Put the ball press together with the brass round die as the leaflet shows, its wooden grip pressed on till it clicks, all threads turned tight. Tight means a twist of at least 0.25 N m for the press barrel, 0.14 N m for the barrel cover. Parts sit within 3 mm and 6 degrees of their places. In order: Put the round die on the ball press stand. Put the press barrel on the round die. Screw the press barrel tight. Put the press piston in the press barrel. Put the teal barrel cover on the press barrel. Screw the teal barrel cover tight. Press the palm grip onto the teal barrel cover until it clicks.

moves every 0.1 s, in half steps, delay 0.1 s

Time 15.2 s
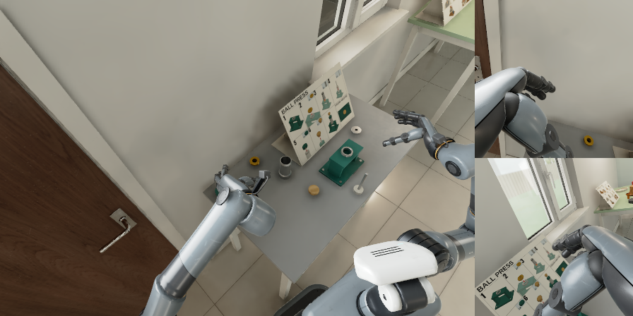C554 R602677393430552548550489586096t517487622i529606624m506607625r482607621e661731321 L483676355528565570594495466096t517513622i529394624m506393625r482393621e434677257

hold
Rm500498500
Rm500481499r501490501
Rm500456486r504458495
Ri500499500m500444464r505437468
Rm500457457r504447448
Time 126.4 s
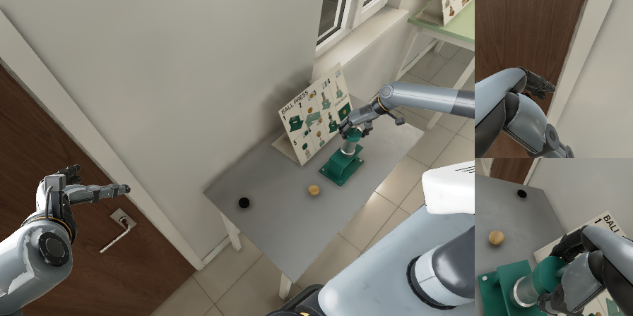C554 R588718423501600500402501518050t516514623i527581625m506581624r487541561e652630353 L421605313528565570594496466096t517513622i529394623m506393625r482393621e467594192

R504502499500558500500
R504502499500548500500r500501497
R505502497500542500500
R503502496500538498500
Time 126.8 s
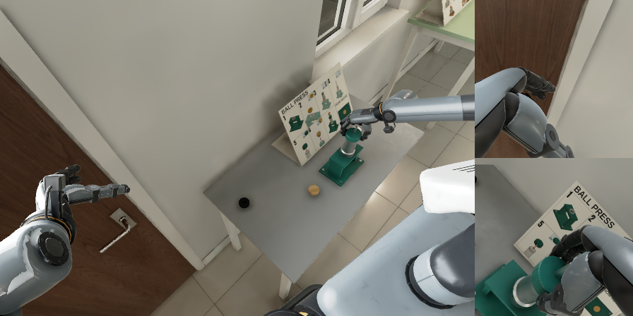C554 R588718423500600499417501556050t517514623i527581625m506581625r487541559e653620351 L421606313528565570594495466096t517513622i529394623m506393625r482393621e467594192

R501502496500538498500
R501502496500540500500r500501499
R501502494500552500500
R501502496500574498500e518556481
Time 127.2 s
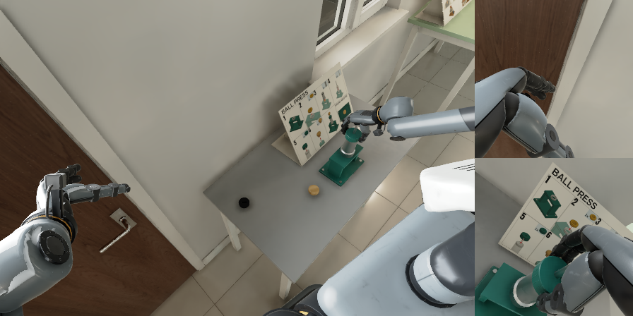C554 R588718423500600499437501578050t517514623i527581625m506581625r487542557e655621349 L421606313528566570594495466096t517513622i529394623m506393625r482393621e467594192

R501502496500590498500
R501502496500602498500
R500502498500610498500
R500502498500612498500
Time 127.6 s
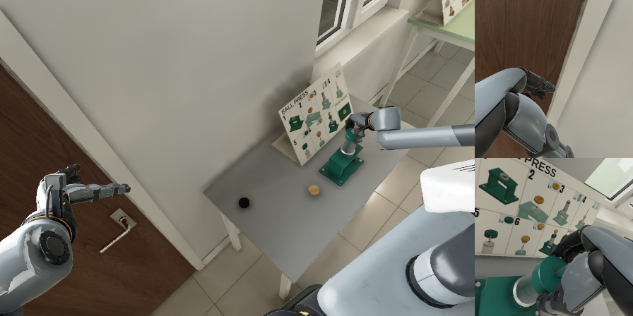C554 R588718423499600500495500600050t517514623i527581625m506581625r486542556e657637346 L421606313528566570594495466096t517513622i529394623m506393625r482393621e467594192

R500500498498610498500e436600532
R498500500498610498500
R498500500499608496500
R498500500498600498500
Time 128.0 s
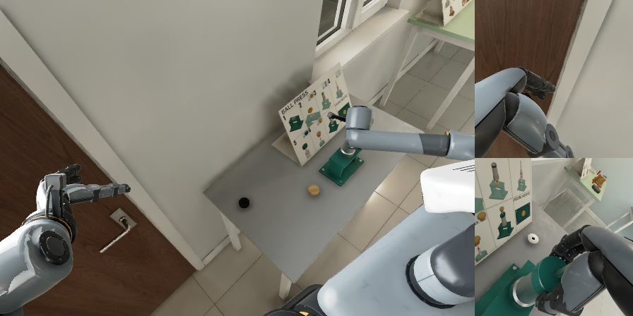C554 R588718423498600500571501571050t517513624i527581625m506580625r486542556e645659352 L421606313528566570594495466096t517513622i529394623m506393625r482393621e467594192

R496500499498592498500e428520540 L500500498
R496500499498562498500e460478543
R498500500498526498500
hold
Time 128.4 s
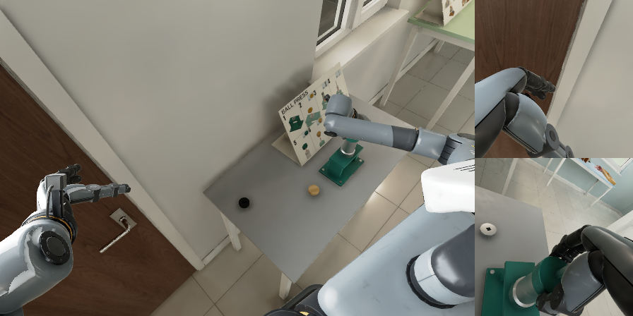C554 R588719423499600501599500515050t517514623i527581625m506581625r486542556e631664359 L421606313528566570594496466096t517513622i529394623m506393625r482393621e467594192

hold
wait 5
Rt501513499i500493500m500493499
R498502498500498500500t500503500i500498500m500498500 L500500500
R498500498500496500500t500499500i500501500m500501500
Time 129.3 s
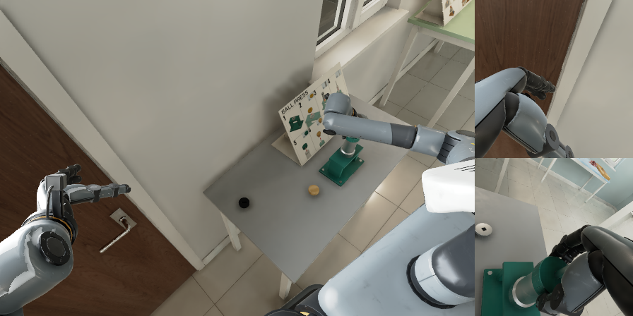C554 R588719423500600500599500513051t517513624i527581625m506581625r486542556e630664360 L421606313528565570594496466096t517513622i529394623m506393625r482393621e467594192

R498500498500488500500t500498500i500501500m500501500
R500500500500454500500t500498500i500501500m500502500
R502500500500416502500t500497500i500502500m500502500e567448483
R502500498498396502500t500493500i501506500m500506500r500499503
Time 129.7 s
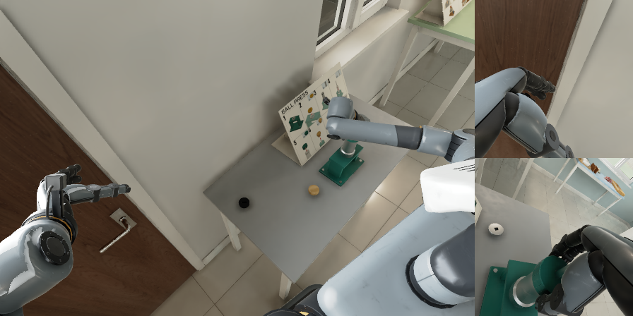C554 R587719423500600500593500537055t517511624i527584625m506584625r486542556e634662359 L421606313528566570594495466096t517513622i529394623m506393625r482393621e467594192

R502500498498394502500t500493500m500507500r500499505
R502500498500394502500m500505500r500499505e568406469
R502498498502394502500r500499506
R500498498500394502500r500499505
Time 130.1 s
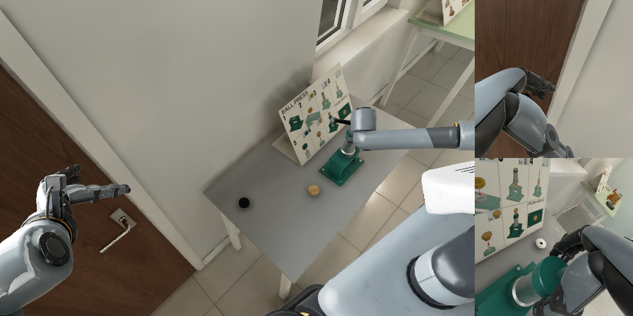C554 R588719423501600499539501592068t517505624i527589625m506590625r487541561e649645353 L421605313528565570594495466096t517513622i529394623m506393625r482393621e467594192

R500500500500394502500m500499500r500499504
R500500500499396504500r500500503
R502498500499402504500
R504496503499436504500
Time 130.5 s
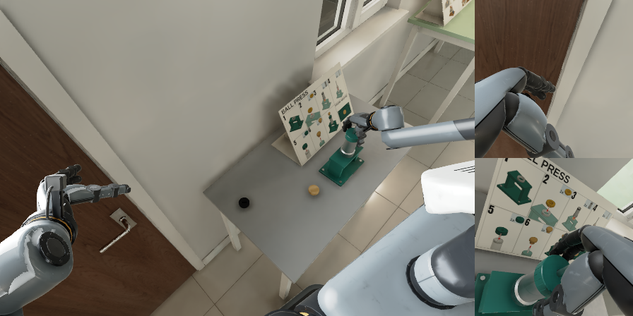C554 R587719422501600499462501593069t517504624i527589625m506589625r487540566e655626349 L421606313528565570594495466096t517513622i529394623m506393625r482393621e467594192

R501496504502476502500
hold
hold
hold
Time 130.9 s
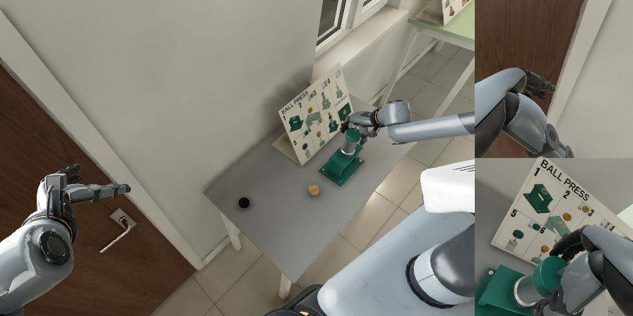C554 R587719422501600500445501584069t517504624i527589625m506589625r487541567e655621349 L421606313528565570594495466096t517513622i529394623m506393625r482393621e467594192

L500500500
hold
R502500500
hold
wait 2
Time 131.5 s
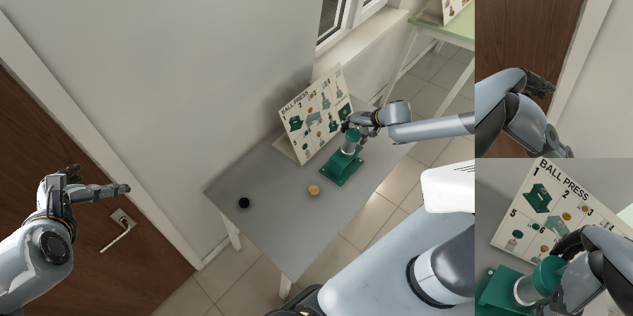C554 R588719422500600500445500584069t517504624i527589625m506589625r487541567e655621349 L421606313528565570594495466096t517513622i529394623m506393625r482393621e467594192

R500500500500502500500t500505500i500496500m500495500
Rt500511500i499490500m500490500
R500500500500504500500t500512500i499489500m500488500
R500498500500510500500t500511500i499489500m500488500
R500500498500524500500t500505500i500502500m500501499
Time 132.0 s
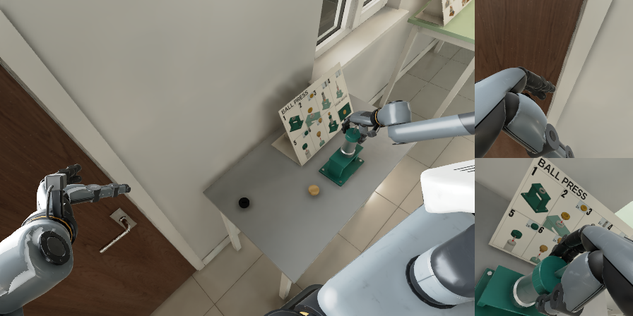C554 R588718423500600500448500585052t517513624i527582625m506582626r487541567e655622349 L421606313528566570594495466096t517513622i529394623m506393625r482393621e467594192

R500500498500540500500i500498499m500496498r500500499
R501500496500564500500t501513498i500495499m500493497r500500497e502534500
R500500500500584498500t502518497i499489499m500488498
R500500502500594498500r500500497
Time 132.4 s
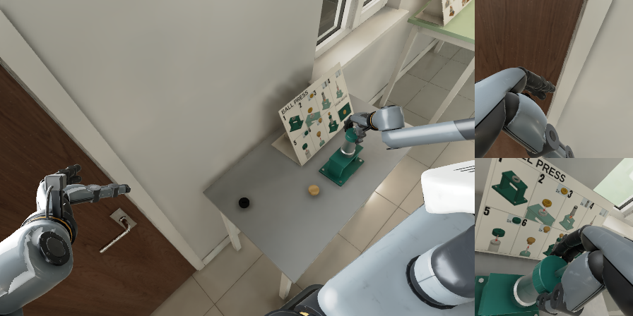C554 R588719423500600499483501598051t517515624i527582625m506583625r487541565e655626349 L421606313528565570594496466096t517513622i529394623m506393625r482393621e467594192

R500500502500598498500t501519497i499488499m500487498r500500497
R500498500500598498500r500500497e460588526
R500498500500598498500r500500497
R502498500500598498500r500500497
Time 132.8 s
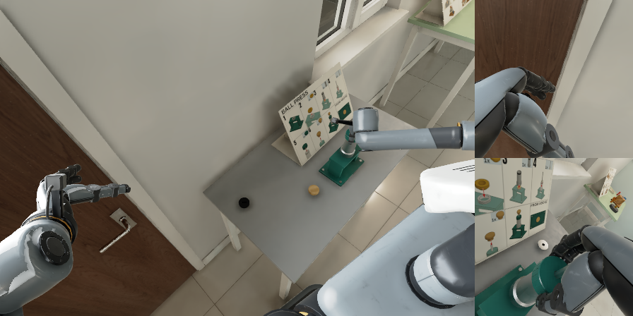C554 R588719423499600500553501585050t517514624i527580625m506581625r487541561e650644352 L421606313528566570594495466096t517513622i529394623m506393625r482393621e467594192

R502498500500596498500
R502498500498596498500r500501497e427562528
R500498500498590498500
R500498498500556498500
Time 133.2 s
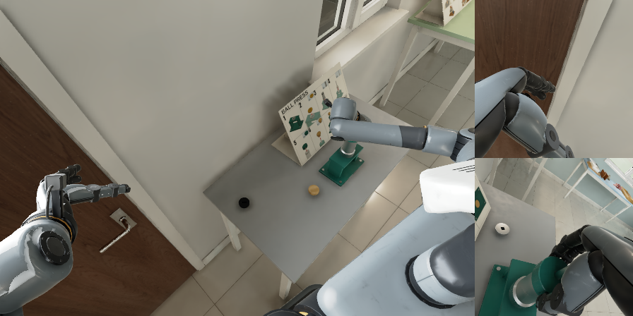C554 R588719423499600500596501528050t517513624i527580625m506580625r487541558e636660358 L421606313528566570594495466096t517513622i529394623m506393625r482393621e467594192

Rr500501499
R500498498500502498500
hold
hold
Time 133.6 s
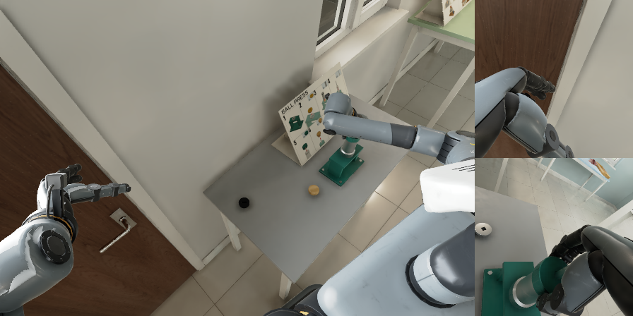C554 R588719423499600500599501512050t516514624i527580625m506581625r486542557e630664360 L421606313528566570594495466096t517513622i529394623m506393625r482393621e467594193

hold
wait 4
R500498498500498500500t501510499i500495500m500494499
R502500498500496500500t501500500i500499500m500499500
R500500498500496500500t500499500i500501500m500501500
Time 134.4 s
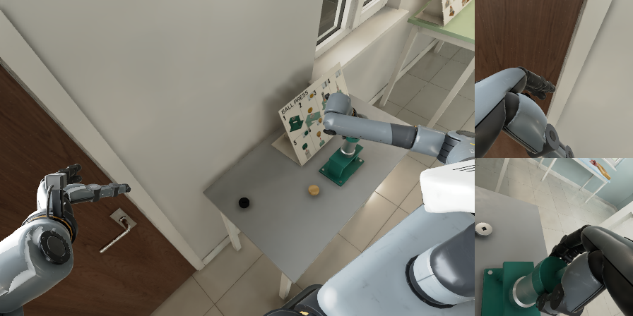C554 R588719423499600500599501513051t517513624i527580625m506581625r486542557e630664360 L421606313528566570594495466096t517513622i529394623m506393625r482393621e467594192

R500498498500490500500t500499500i500502500m500502500
R500498498500452500500t499499500i500502500m500503500
R500500500500414500500t499498500i500503500m500503500e567446481
R500500498500396500500t499492500i501508500m500507500r500499504
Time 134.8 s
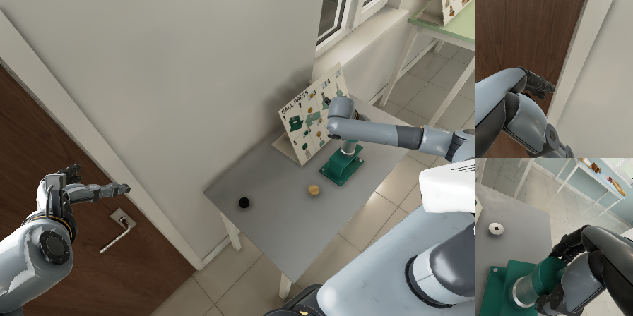C554 R588719423500600500593501537055t517511624i527583625m506583625r486542557e634662359 L421606314528566570594495466096t517513622i529394623m506393625r482393621e467594192

R501500496500392502500t500493500i501506500r500499505
R501500496500392502500t500495500r500499505
R500498498500392502500r500499505e555396473
R498498500500392502500m500500499r500499505
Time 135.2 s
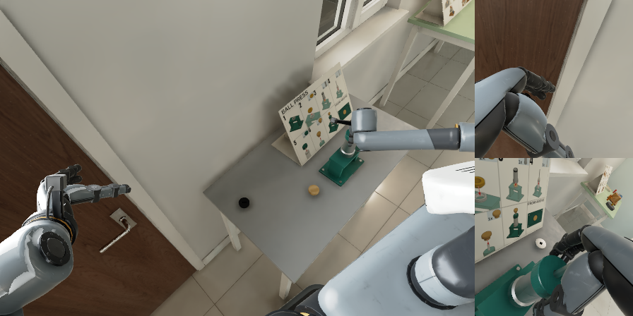C554 R588719423501600499538500592068t516504624i527589625m506589625r487541562e650646353 L421606313528565570594496466096t517513622i529394623m506393625r482393621e467594192

R498500498499392504500
R500500498499396504500
R500498498499404504500r500500501
R502496500500434502500
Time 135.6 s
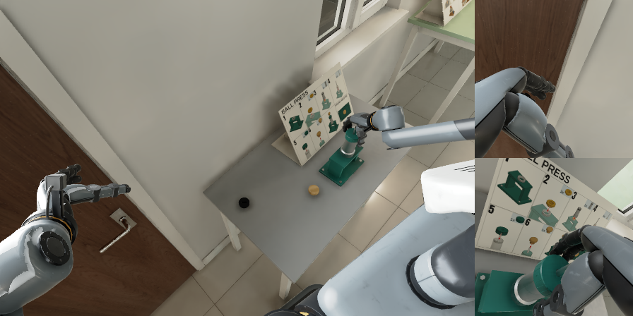C554 R588719422501600499462501592069t516504624i527589625m506589624r487540566e655626349 L421606313528565570594495466096t517513622i529394623m506393625r482393621e467594192

R501496504502472502500
hold
hold
hold
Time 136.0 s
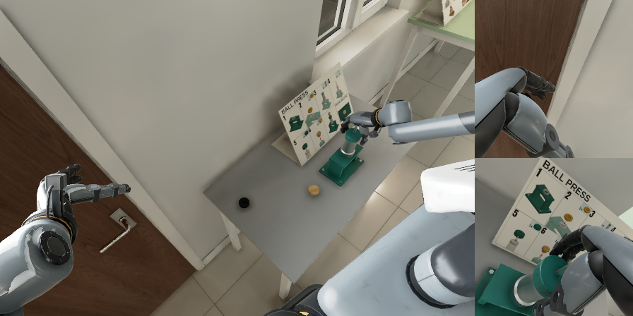C554 R588719422501600500443500582069t516504624i527589625m506589624r487540566e654621349 L421606313528565570594495466096t517513622i529394623m506393625r482393621e467594192

hold
R500500500500502500500t500504500i500497500m500496500
Rt500509500i499491500m500490500
R500500500500504500500t500511500i499489500m500488500
R500500500500510500500t500511500i499489500m500488500
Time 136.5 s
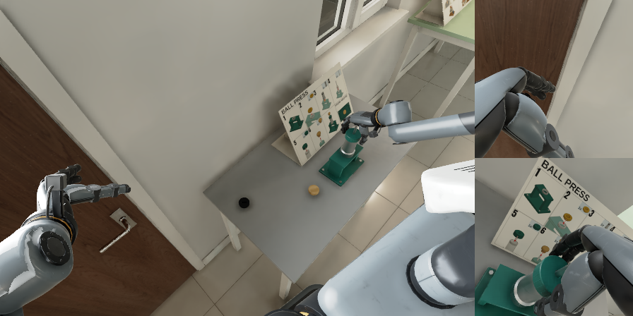C554 R588719422500600500444500583058t516509624i527584625m506584624r487540566e655621349 L421606313528565570594495466096t517513622i529394623m506393625r482393621e467594192

R500500498500524500500t500510500i500502500m500502500
R503500496500540500500t501502500i500499500m500499500
R503502496500564500500t502510499i500495499m500495498r500500498
R500502500500586500500t502515498i499489499m500488498r500500497e496558507
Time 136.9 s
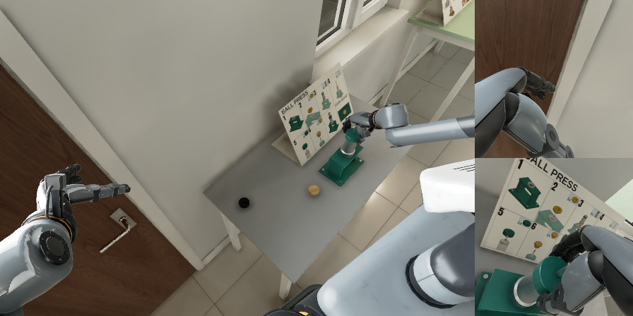C554 R588719422500600500465500594053t517514624i527583625m506583625r487540566e655624349 L421606313528565570594495466096t517513622i529394623m506393625r482393621e467594192

R500502502500598498500t501516497i499488498m500487497
R500500502498600498500t500518497i499487499m500487498r500500497
R500500500498598498500r500500497
R500500500500598498500i499489499
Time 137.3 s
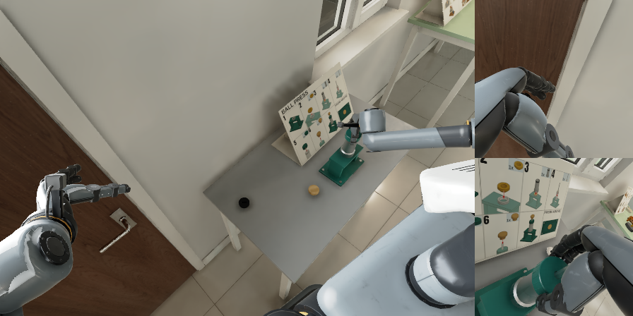C554 R588719423499600499535501594050t517513624i527580625m506580624r487540563e653639351 L421606313528566570594495466096t517513622i529394623m506393625r482393621e467594192

R502500498500598498500t501520497r500500497e436580532
R502498498498598498500
R500498498498598498500
R500498498500590498500i499490499m500490498r500501498
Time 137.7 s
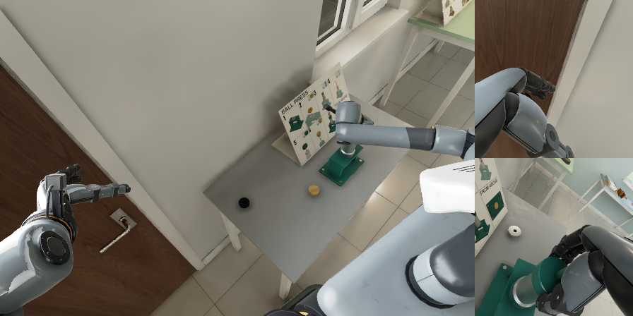C554 R588719423499600500589501545050t517513624i527580625m506580625r487540560e640657357 L421606313528566570594495466096t517513622i529394623m506393625r482393621e467594192

R500498498500556498500
R500498498498520498500
Rr500501498
hold
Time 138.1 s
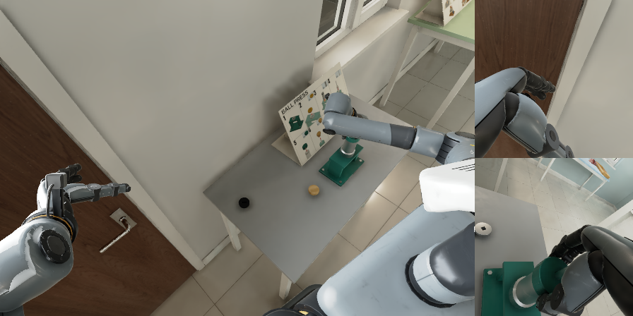C554 R588719423499600500599501512050t516513624i527580625m506580625r487541558e630665359 L421606314528566570594495466096t517513622i529394623m506393625r482393621e467594193

Rt501515498i500493499m500492498r500501499
R501500496500498500500t500505500i500497500m500497500r500500501
R500500498500496500500t500499500i500501500m500501500r500499501
R500500498500494500500t500499500i500501500m500501500r500499501
R500500498500488500500t500498500i500502500m500502500e513488499
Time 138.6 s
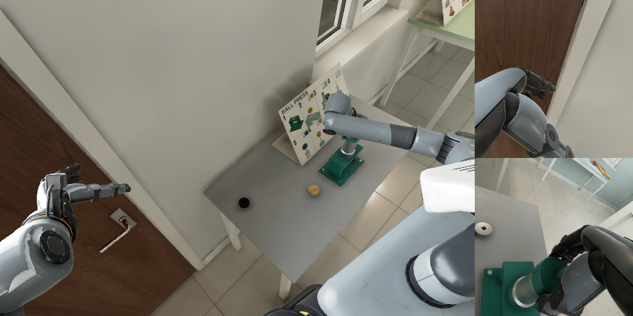C554 R588719423499600499599501513053t517511624i527581625m506581625r487542557e630665359 L421606313528566570594495466096t517513622i529394623m506393625r482393621e467594193

R502500500500452500500t500498500i500502500m500502500
R502498500500414500500t500495500i501505500m500505500r500500502
R502498498500396502500t500493500i501507500m500507500r500499505e581430474
R500500498500392502500t500495500r500499506
